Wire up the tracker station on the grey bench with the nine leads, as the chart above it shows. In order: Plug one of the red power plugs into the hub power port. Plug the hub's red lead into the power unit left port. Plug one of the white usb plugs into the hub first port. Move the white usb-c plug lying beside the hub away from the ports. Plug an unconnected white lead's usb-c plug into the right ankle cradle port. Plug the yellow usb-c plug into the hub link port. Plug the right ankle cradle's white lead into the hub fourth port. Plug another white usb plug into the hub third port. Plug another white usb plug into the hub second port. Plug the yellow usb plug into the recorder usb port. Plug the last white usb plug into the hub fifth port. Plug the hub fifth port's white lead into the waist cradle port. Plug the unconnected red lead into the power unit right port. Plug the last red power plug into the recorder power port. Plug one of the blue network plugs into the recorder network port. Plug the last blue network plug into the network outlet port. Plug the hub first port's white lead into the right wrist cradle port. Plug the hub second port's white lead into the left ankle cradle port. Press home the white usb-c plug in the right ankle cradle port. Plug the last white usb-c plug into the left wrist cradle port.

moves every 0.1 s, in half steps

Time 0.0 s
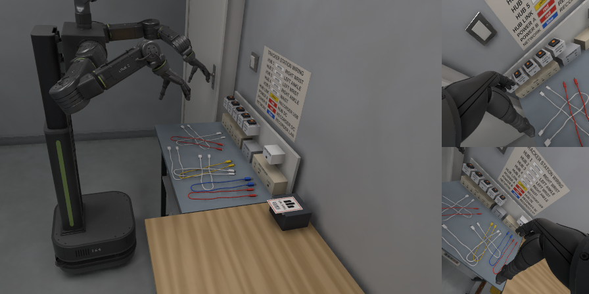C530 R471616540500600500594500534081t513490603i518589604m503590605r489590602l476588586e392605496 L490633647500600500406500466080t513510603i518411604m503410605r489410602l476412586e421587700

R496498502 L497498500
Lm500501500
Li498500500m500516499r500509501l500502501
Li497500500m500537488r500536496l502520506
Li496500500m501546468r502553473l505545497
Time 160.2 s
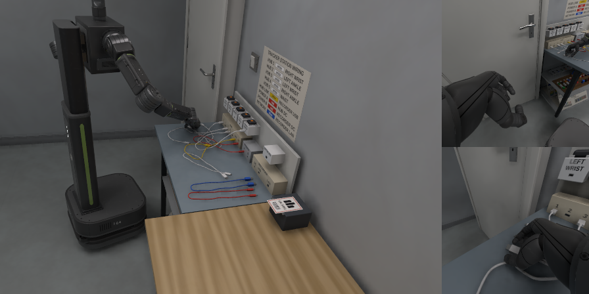C530 R479708666459581542571500570016t513519604i513559606m505536562r492533554l482533550e440638582 L367666768516585450405500470014t514480590i514442591m506463562r492466556l482467550e279637741

Rt498495500i499504500
Rt498496500r500500501
hold
hold
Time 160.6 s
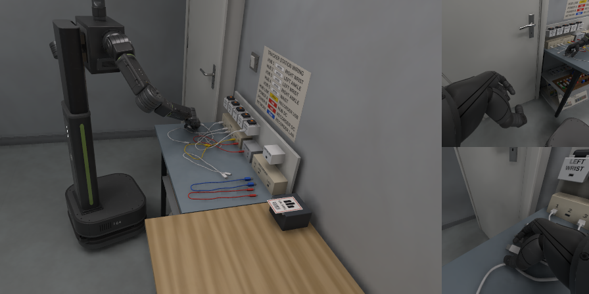C530 R479708666459581542571500570018t513518604i512560605m505536563r492534555l482533550e440638582 L368666768516585450405500470014t514480590i514442591m506463562r492466556l482467550e279637741

hold
R502502497t498498500
R504502495i500501500
R506502492
R508502489t498499500
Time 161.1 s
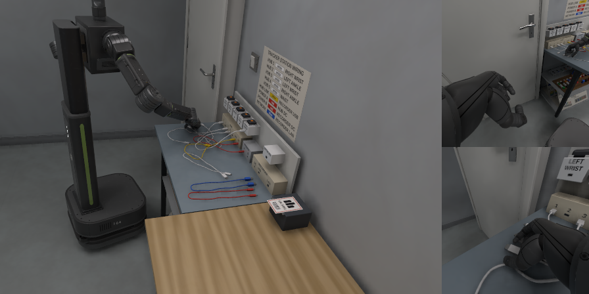C530 R480708666459581542571500570019t513517604i513561605m505536563r492534555l482533550e440638582 L367666768516585450405500470014t514480590i514442591m506463562r492466556l482467550e279637741

R510502487t497500500
R510502487
R507502490t497501500i499500500
Rt497502500i499499500
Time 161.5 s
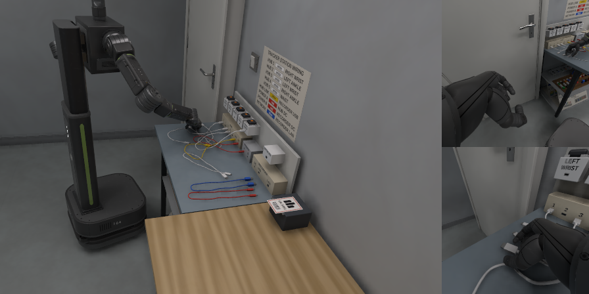C530 R481708664459581542571500570019t513517605i513561605m505536563r492534555l482533550e440638582 L367666768516585450405500470014t514480590i514442591m506463562r492466556l482467550e279637741

Rt499508499i501492499m500500499
Rt500518496i502483496m500500497r500500498l500500498
Rt501523493i503478493l501500498
Rt499494501i499507501m500500501r499500501l500500501
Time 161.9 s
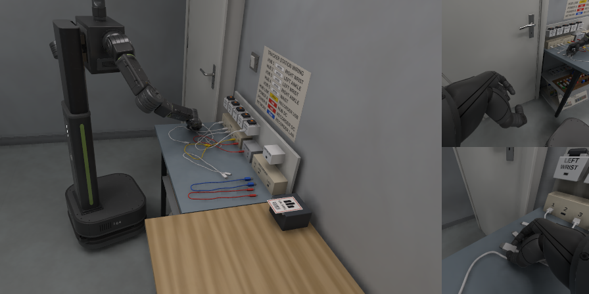C530 R482708664459581542571500570004t513527603i513551604m505536560r492533554l482533549e440638582 L368666768516585450405500470014t514480590i514442591m506463562r492466556l482467550e279637741

Rt499490502i499510502
Rt499488502i499511502r500500501l500500501
R498500499t498490501i499508501
Ri499506500
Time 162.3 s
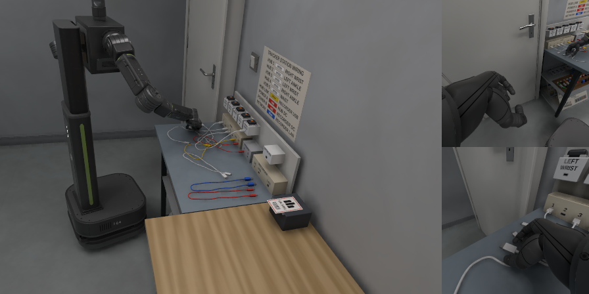C530 R482708664459581542571500570019t513517605i513561605m505536562r492533555l482533550e440638582 L367666768516585450405500470014t514480590i514442591m506463562r492466556l482467550e279637741

hold
hold
Rt498498500i499501500
Rt498499500
R498502499500504500500i500499501e504492498
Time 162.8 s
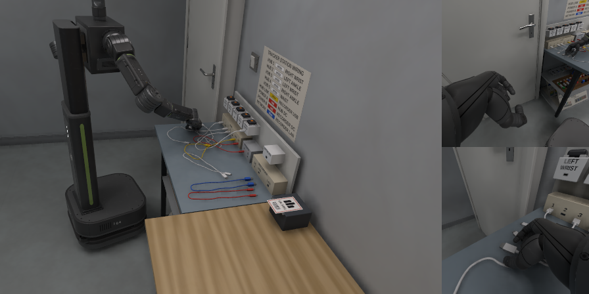C530 R482708664459581542571500570021t513516605i512563605m505536562r492533555l482533550e440638582 L367666768516585450405500470014t514480590i514442591m506463562r492466556l482467550e279637741

R502502497500510500500t498500500
R502502497501514498500i500498500
R501504496500512497500t498501500
Rt498502500i499498500
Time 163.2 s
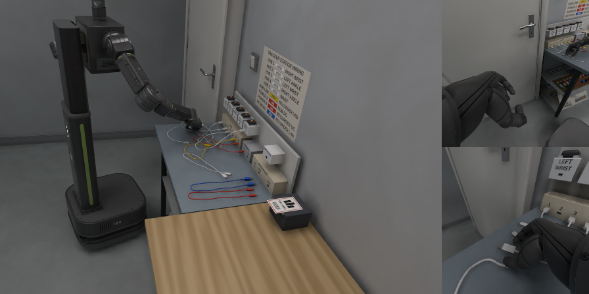C530 R482708664461581544575500566021t513516605i513561606m505536562r492533555l482533550e440636581 L367666768516585450405500470014t514480590i514442591m506463562r492466556l482467550e279637741

R500502497500504500500t498503500
hold
Rt498504499i500498499
R500504500t498504499
hold
Rt497503500
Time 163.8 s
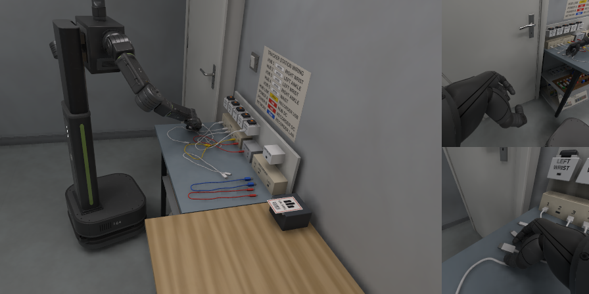C530 R482708663462581545576500565017t513519604i513559605m505536562r492533555l482533550e440636580 L368666768516585450405500470014t514480590i514442591m506463562r492466556l482467550e279637741

hold
hold
hold
Ri500501500
Rt496502499
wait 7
Rt496503499
hold
Rt495503499
hold
hold
Rt496501500
hold
hold
hold
hold
hold
hold
Rt495501500
hold
hold
hold
Rt496500500
hold
hold
hold
hold
hold
Rt495499499
hold
hold
hold
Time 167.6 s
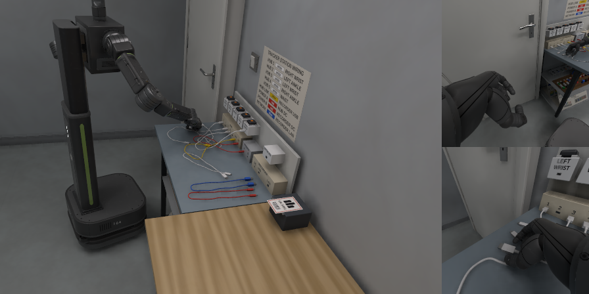C530 R482708664462581545576500565016t513519605i513560605m505536562r492533555l482533550e440636580 L367666768516585450405500470014t514480590i514442591m506463562r492466556l482467550e279637741

hold
hold
hold
hold
hold
Rt496499500
hold
hold
hold
hold
Rt495499501
hold
hold
hold
hold
hold
hold
hold
Rt496499499
hold
Rt496498499
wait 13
Rt495499501
hold
hold
hold
hold
hold
hold
hold
Rt496498499
hold
hold
hold
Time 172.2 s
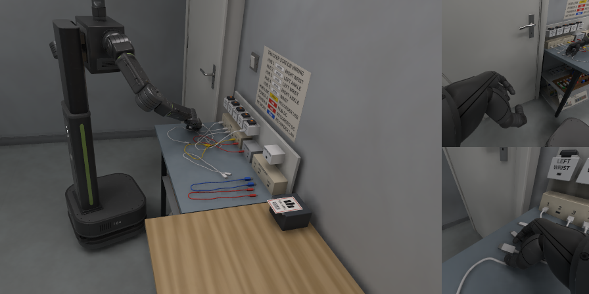C530 R482708664462581545576500565016t513519605i513560605m505536562r492533555l482533550e440636580 L367666768516585450405500470014t514480590i514442591m506463562r492466556l482467550e279637741

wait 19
Rt495499501
hold
hold
Rt495498500
hold
hold
hold
hold
Rt496498499
hold
hold
hold
hold
hold
hold
R498500499t498499500
R498498499500498500500t500505499i501495499m500500499
Rt501512498i502488498m500500498r500500498l500500498
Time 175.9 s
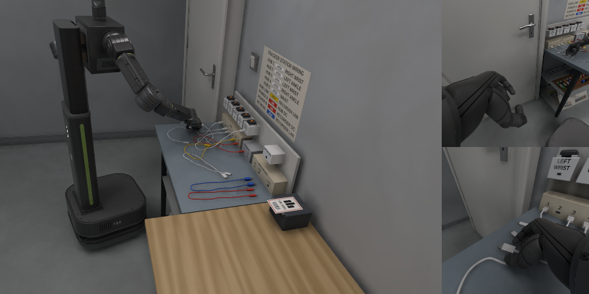C530 R482708664462581545576500565016t513519604i513559605m505536562r492533555l482533550e440636580 L368666768516585450405500470014t514480590i514442591m506463562r492466556l482467550e279637741

Rt501519495i502482495m500500497
Rt502517495i502484495m500500497r500500497l501500498
Rt499493502i498507502m500500502r500500502l500500502
Rt499491502i498509502m500500502r500500502l500500502
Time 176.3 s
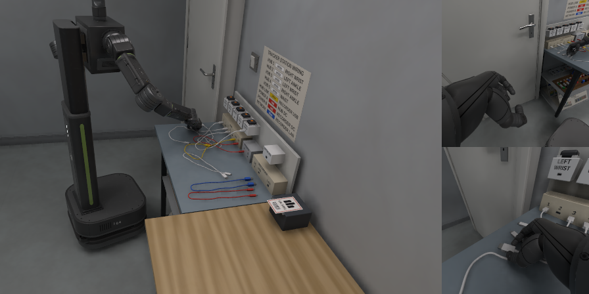C530 R482708664462581544576500565005t513527603i514552604m505536560r492533553l482533548e440636580 L368666768516585450405500470014t514480590i514442591m506463562r492466556l482467550e279637741

Rt500491502i498509502
R500502500t500496500i499503500m500500501
Rt500505500i500496500
Rt500508500i501493500
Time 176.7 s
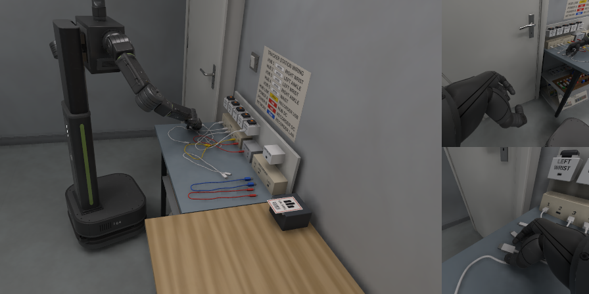C530 R482708664462581545576500565015t513520605i512559606m506536562r492533555l482533550e440636581 L368666768516585450405500470014t514480590i514442591m506463562r492466556l482467550e279637741

Rt500506500
Rt500506500i501492500
Rt499505500i500493500
Rt499502499i500497499
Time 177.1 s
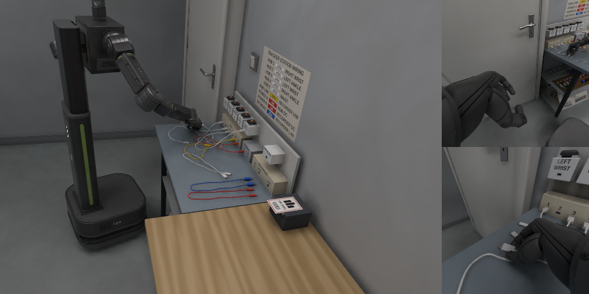C530 R482708664462581545576500565005t513526605i513552606m506536562r492533555l482533550e440636581 L368666768516585450405500470014t514480590i514442591m506463562r492466556l482467550e279637741

Rt500511497i502487496
Rt501519493i503479492m500500498r500500498l500500498
Rt502525490i505475489m500500497
Rr500500497l501500498
Rt502524491m500500497l501501498
Rr500500498
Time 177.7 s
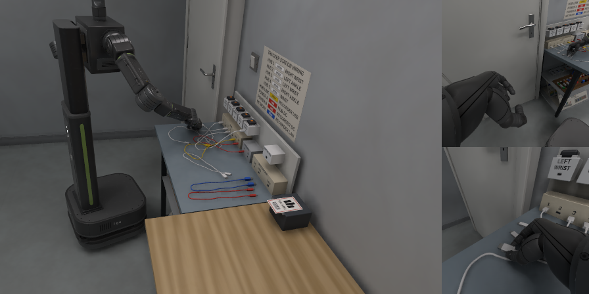C530 R482708664462581545576500565003t513527605i513550606m506536559r492533552l483533547e440636581 L368666768516585450405500470014t514480590i514442591m506463562r492466556l482467550e279637741

Rm500500497r500500498l500500498
hold
Rm500500497r500500498l500500498
R498500499
R498496499t501523491i504477490m500500498r500501498l500501498
R498488499
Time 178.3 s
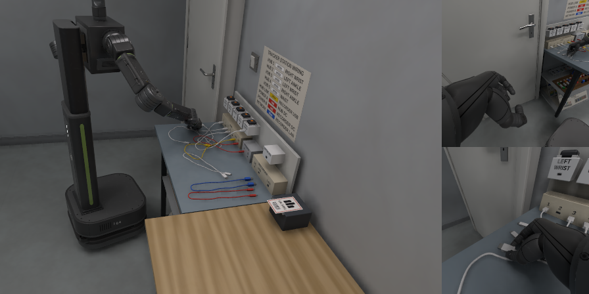C530 R482708664461581544576500565003t513527605i514550606m506537554r492534549l482534544e440636581 L368666768516585450405500470014t514480590i514442591m506463562r492466556l482467550e279637741

R500468503498502499500t501519493i503481492m500501498
R505450506497506500500t501513496i501486495r499501499l500501499
R512446514490518503500t502511497i497488496
R517450520485532506500t504512497i495488496
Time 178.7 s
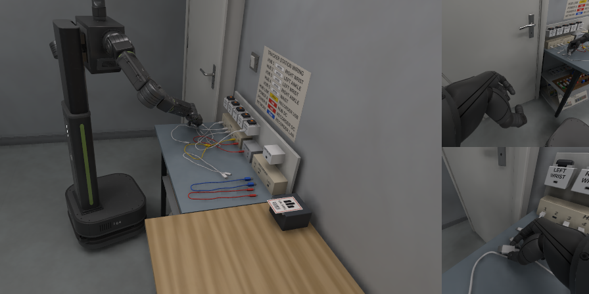C530 R483702665463582544579503562004t510527605i514551606m506538552r491535547l482535543e442631579 L368666768516585450405500470014t514480590i514442591m506463562r492466556l482467550e279637741

R521456526482542507500t505516495i501483494r500501499e522470501
R528462529480556510500t504518494i503481493e504508508
R539468532476570512500t503520493i503480492
R552478524476584512500t504521492i504479491r500501500
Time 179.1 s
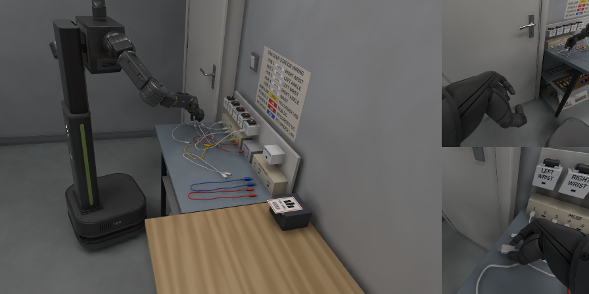C530 R487697669470585543592514537003t510528605i517550607m506538552r492536547l482535543e445629580 L368666768516585450405500470014t514480590i514442591m506463562r492466556l482467550e279637741

R559484514478592513500
R559492502484594511500i501479491
R553500492490594510500
R549506484495592506500
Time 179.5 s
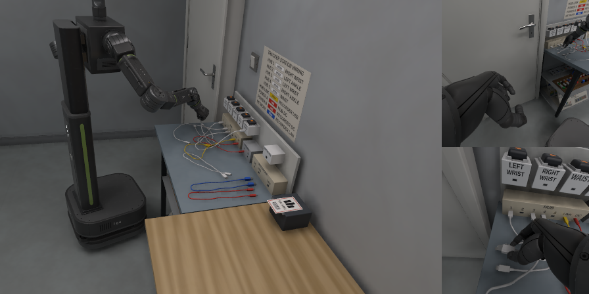C530 R497695670486587547597522489004t510527605i514550606m506538552r492536547l482535543e443639586 L368666768516585450405500470014t514480590i514442591m506463562r492466556l482467550e279637741

R544512481499592502500
R543516480501590496500
R542518481501590488500e482560561
R542518487500590480500e483560572
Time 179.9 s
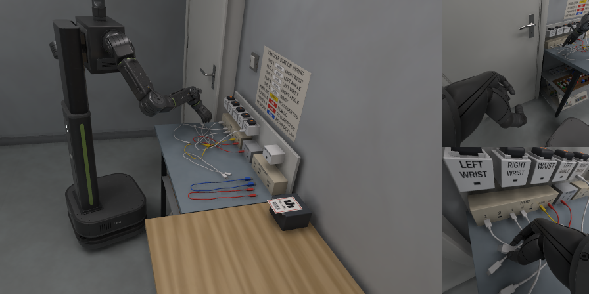C530 R504697668507587549584521451004t510528605i514550606m506538552r492536547l482535543e441648594 L368666768516585450405500470014t514480590i514442591m506463562r492466556l482467550e279637741

R542520494499588474500e482564591
R544516505497580470500e439596634
R538518506495570474500e416602659
R531524506492560477500e419586664
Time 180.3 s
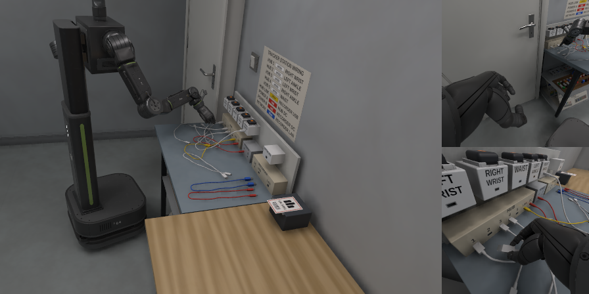C530 R514699668541583538555510417004t510528605i514550606m506538552r492536547l482535543e435660611 L368666768516585450405500470014t514480590i514442591m506463562r492466556l482467550e279637741

R526528505490554480500t506521493e446550649
R534528511489550482500e484518635
R540524517489540484500
R535518516493526490500
